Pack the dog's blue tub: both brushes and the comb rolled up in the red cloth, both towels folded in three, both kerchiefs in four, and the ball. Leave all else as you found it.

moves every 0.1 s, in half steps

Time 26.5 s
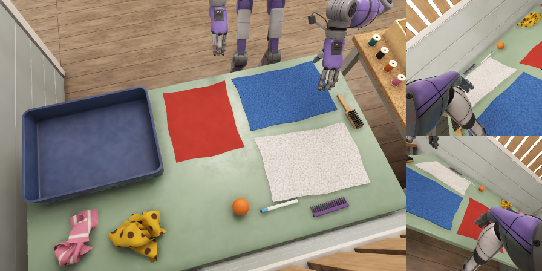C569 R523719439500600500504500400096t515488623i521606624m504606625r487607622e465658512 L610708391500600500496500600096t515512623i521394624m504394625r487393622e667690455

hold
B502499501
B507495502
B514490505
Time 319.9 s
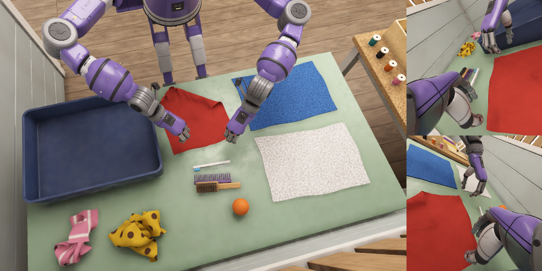C569 R479741350500600500589500455040t515519624i521574625m504575625r487575622e398661392 L533742349500600500560500580035t514478624i521428625m504428625r487427622e585683432

hold
hold
R499500503 L499502503 B502500500
R498500508 L498500508 B504500500
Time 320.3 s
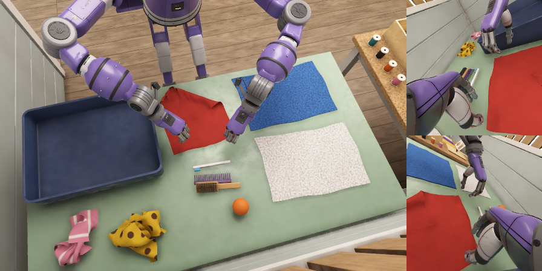C569 R479740350500600499589499455040t515519624i521574625m504575625r487575622e398661392 L533742349500600500560500580035t514478624i521428625m504428625r487427622e585683431

R496502512 L498502511 B506500500
R497502517 L498502516 B509500500
R496500519 L495500521 B511500500
R494500523 L494500523 B513500500
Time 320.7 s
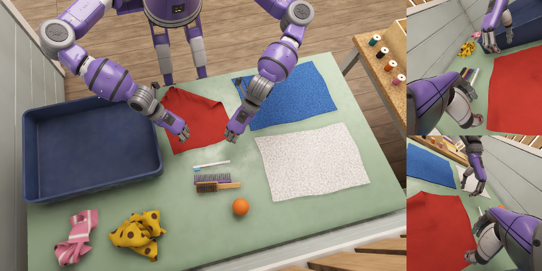C569 R479740350500600499589499455040t515519624i521574625m504575625r487575622e397660389 L533742349500600500560500580035t514478624i521428625m504428625r487427622e588683430

R494500526 L495502525 B514500500
R495500528 L495500528 B515500499
R495500528 L493500529e513490513 B515500499
R495500528 L495500528e512494514 B514500500
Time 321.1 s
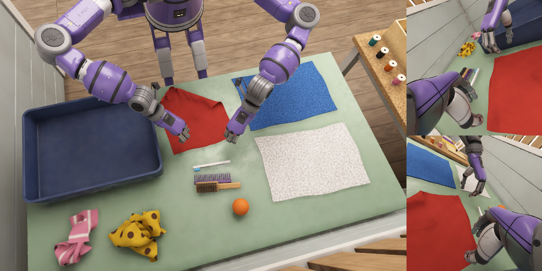C569 R479740349500600499589499455040t515519624i521574625m504575625r487575622e395660385 L533742349500600500560500580035t514478624i521428625m504428625r487427622e592682427

R495500528 L494500526e510500515 B514500500
R495500525 L495498525e509498513 B513500500
R495502521 L496502522 B511500500
R495500518 L497500517 B509500500
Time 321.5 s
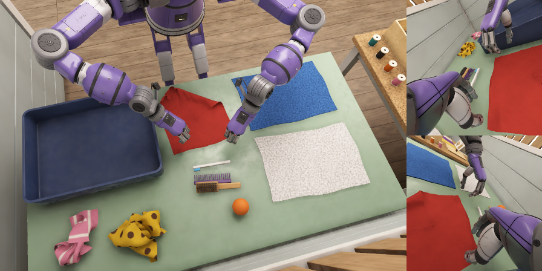C569 R480741349500600499589500455040t515519624i521574625m504575625r487575622e394661382 L533742349500600500560500580035t514478624i521428625m504428625r487427622e596682424

R497500514500498500500 L497500514 B507499500
R500500510 L497498509 B505499500
L498500504
hold
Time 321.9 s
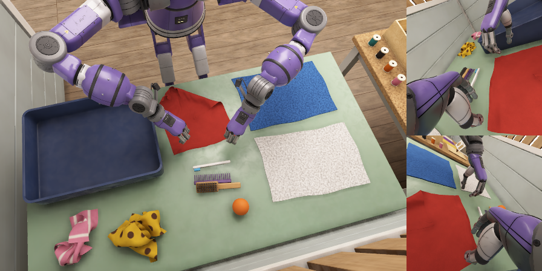C569 R479741349500600499589500455040t515519624i521574625m504575625r487575622e393661380 L533742348500600500560500580035t514478624i521428625m504428625r487427622e596682423

hold
hold
R499500498
hold
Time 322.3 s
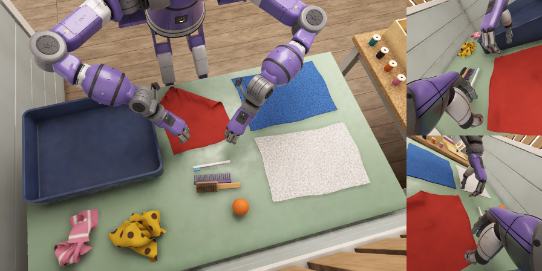C569 R479741349500600499589500455040t515519624i521574625m504575625r487575622e393661380 L533742349500600500560500580035t514478624i521428625m504428625r487427622e596682423

hold
R503508491500486500500t500502500i500499500m500498500r500498500e510506493 L499506503500514500500t501499500i500501500m500502500r500502500
R505516479500470500500i501500500m500499500r500496500e512512489 L499512503500526500500t501496500i500502500m500501500
R506518477500466500500t500510498i500495499m500497499r500496500 L499514503500530500500t501487498i500507499m500503499
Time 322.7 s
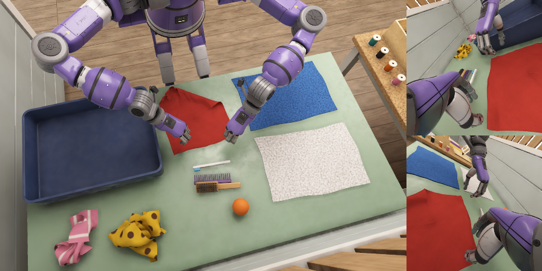C569 R480742347500600500594500465038t515521624i521573625m504573625r487573622e394662379 L533743349500600500567500574033t515477624i521429625m504429625r487429621e596682423

R506516477500466500500t500502500i500498500m500498500r500498500 L499514506500532500500t500497500i500502500m500501500
R508514476500464500500t500506499i500497500m500498500r500499500 L499512506500532500500t500503500i500499500
R506518477500464500500t501517496i500491498m500495499 L499516506500530500500t500507501
R506518477500464500500t500501500i500499500m500499500 L499514503500530500500t500504501
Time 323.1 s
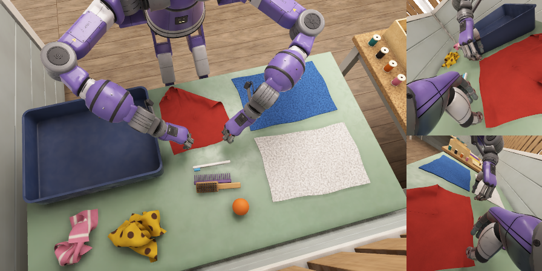C569 R481745343500600500599500487029t515527624i521570625m504571625r487571622e399669376 L533746350500600500581500559028t515474624i521431625m504430625r487429621e595685422

R506518477498466501500t499493502i500502501 L501514504500532500500e488508489
R507518478498466501500m500501501 L498514504500532500500e487506487
R507516478500468500500t500495501 L499514506500530500500
R504512488500480500500 L499510503501518502500
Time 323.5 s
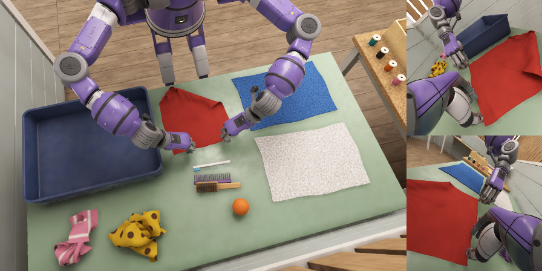C569 R483750337500600500599500516030t515524625i521570625m504570625r487571622e406676373 L533750351500600500594500535031t515476625i521430625m504430625r487429621e592687420

L500502500
hold
R500500500500500500500
hold
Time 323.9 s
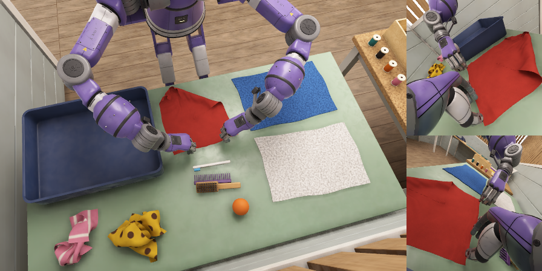C569 R483750337500600500598500519031t515524625i521570625m504570625r487571622e407677372 L533750351499600500594501533031t515476625i521430625m504430625r487429621e592688419

R500500500
R500502500 L500502500
R498514501 L496514501
R499526503 L493528500
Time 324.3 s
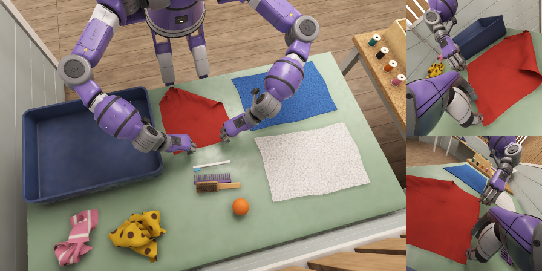C569 R483752337500600500598500519031t515524625i521570625m504570625r487571622e407677372 L532752351499600500594501533031t515476625i521430625m504430625r487429621e592688419

R500526500 L494526499
R500520500 L497520499
R500516500 L500516500499500498500
R500514500 L501514502
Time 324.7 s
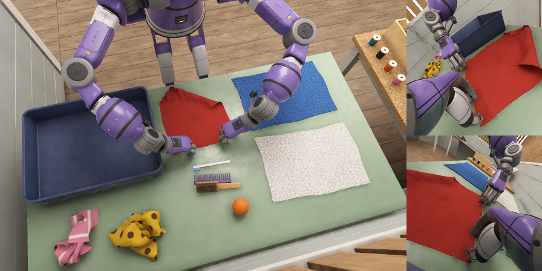C569 R483756337500600500598500519031t515524625i521570625m504570625r487571622e408680372 L532756351500600500594500533031t515476625i521430625m504430625r487429621e591691419

R500508500 L500508500
hold
hold
R501506502t500503500i500497500m500497500r500497500e503496498 L500506500t500496500i500502500m500503500r500503500
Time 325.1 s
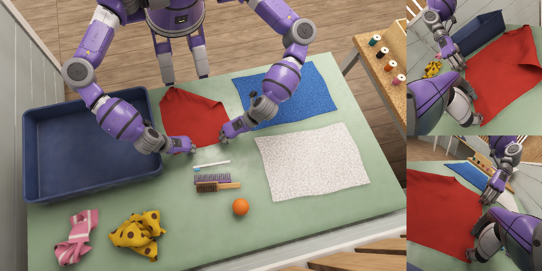C569 R483756337500600500598500519031t515524624i521569625m504570625r487570622e408681372 L532756351500600500594500533031t515477625i521430625m504430625r487429621e590691419

R504506502t500506500i500495500m500495500r500495500 L497506499t500494500i500504500m500505500r500505500
R506506501i500495500m500495500r500495500 L494506499m500505500r500505500
R506508501t500505500i500495500m500495500r500495500 L494506499t500494500i500504500m500505500r500505500
R506508501t500505500i500495500m500495500r500495500 L493506497t500494499i500504500m500505500r500505500
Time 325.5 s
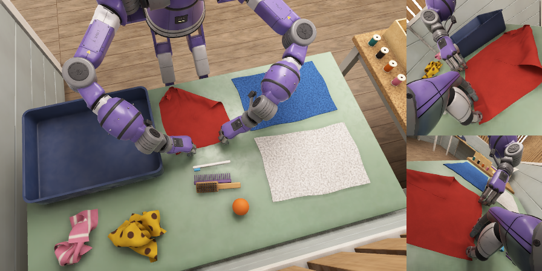C569 R484756337500600500598500519020t515528625i521563626m504563625r487564622e409680372 L531756351500600500594500533021t515472625i521435625m504437625r487436622e590691418

R504508502t500505500i500495500m500495500r500495500 L493508497t500494499i500504500m500505500r500505500
R504508502t500506500i500494500m500495500r500495500 L494506499t500494500i500504500m500505500r500505500
R504508502t500507500i500494500m500495500r500495500 L494506499i500504500m500505500r500505500
R507508503t500508499i500494500m500495500r500495500 L494506499t501495500i500504500m500505500r500505500
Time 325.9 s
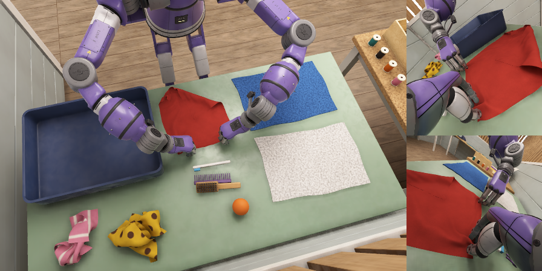C569 R485756337500600500598500519009t515532625i521556626m504557626r487557622e409680372 L530756351500600500594500533011t514468625i521440625m504443625r487442622e589691418

R507508503t500508499i500494500m500495500r500494500 L494508499t501493499i500504500m500505500r500505500
R506508501t500508499i500494499m500495500r500494500 L494508499t501493499i500504500m500505500r500505500
R504508502i500494499m500495500r500494500 L494508499t500494500i500504500m500505500r500505500
R504508502t500506500i500495499m500494500r500494500 L494506499t500495500i500505500m500505500r500505500
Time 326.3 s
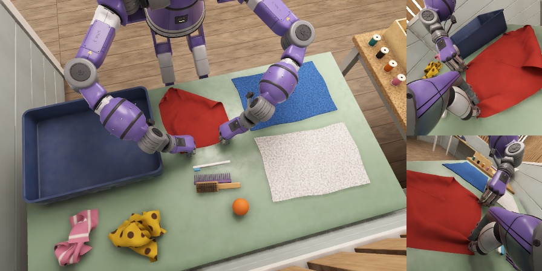C569 R486756337500600500598500519000t514537625i521551626m504551626r487550622e410680371 L528756350500600499594500533000t515463625i521445625m504449626r487449622e589691417

R504508502t501508498m500498499 L496506498t500494500i500505500m500505500r500505500
R504508502t503523491i498487495m500494496 Lt501492500i500505500
Rt505536483i497480491m501490494 L499508498t500493499i500505499
Rt506539480i497477489m501489494 Lt501489496i500505498m500504498
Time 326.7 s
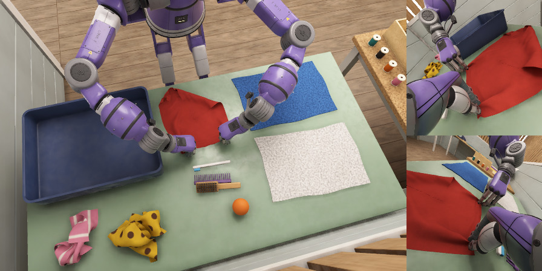C569 R487756337500600500598500519000t514539625i521550625m504549625r487547622e410680371 L528756350500600499594500533000t515462626i521448626m504451627r487453622e588691417

Lt502474490i498515494m501508495
Lt504461482i497521490m501511493
Rm502490495 Lt505458480i498524489m501511493
Lm500512493
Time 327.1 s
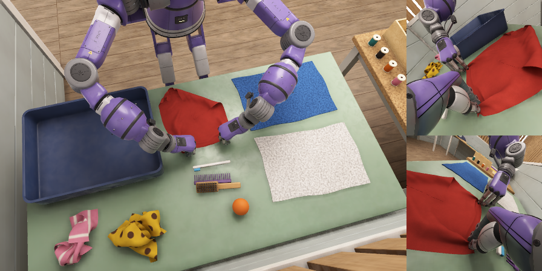C569 R487756337500600500598500519000t514540625i522550625m503547624r487547622e410680371 L528756350500600499594500533000t515458626i522448626m506452626r487453622e588691416

Rt506538480
L501508502
hold
hold
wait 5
